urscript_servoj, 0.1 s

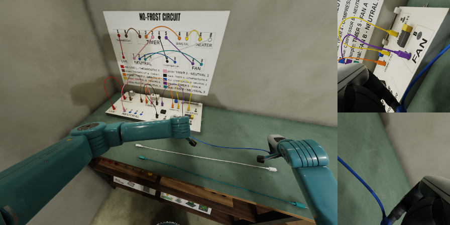R joints 9 32 2 127 0 -93 12, 437 -421 68, -1 -42 -91, 97 -21 9, 1, tips 15 36 125, 16 58 126, 6 45 63. L joints 70 10 -81 95 15 -101 57, 527 45 68, 15 42 -90, -98 16 -9, 0, tips 15 -36 123, 16 -58 124, 7 -45 62. Torso joints 321. Base. Camera 147 8 524, 74 7 -66, 10 -100 0
servoj([0.1516, 0.5643, 0.0296, 2.2188, 0.0009, -1.6308, 0.2174]) # right
rq_move(253) # right
set_thumb([0.015, 0.036, 0.125]) # right
set_index([0.016, 0.058, 0.126]) # right
set_middle([0.006, 0.045, 0.063]) # right
servoj([1.2145, 0.1797, -1.4217, 1.6654, 0.2646, -1.7651, 0.9988]) # left
rq_move(254) # left
set_thumb([0.015, -0.036, 0.123]) # left
set_index([0.016, -0.058, 0.124]) # left
set_middle([0.007, -0.045, 0.062]) # left
set_torso([0.321])
set_base([0.000, 0.000, 0.0000])

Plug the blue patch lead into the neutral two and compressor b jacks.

servoj([0.2215, 0.4875, -0.0041, 2.2682, 0.0141, -1.7067, 0.2659]) # right
rq_move(255) # right
set_thumb([0.016, 0.044, 0.123]) # right
set_index([0.017, 0.050, 0.123]) # right
servoj([1.1973, 0.3391, -1.3372, 1.8042, 0.3094, -1.7027, 1.0184]) # left
rq_move(255) # left
set_thumb([0.016, -0.046, 0.120]) # left
set_index([0.018, -0.047, 0.120]) # left
set_middle([0.007, -0.044, 0.063]) # left
set_base([0.000, 0.000, -0.0001])
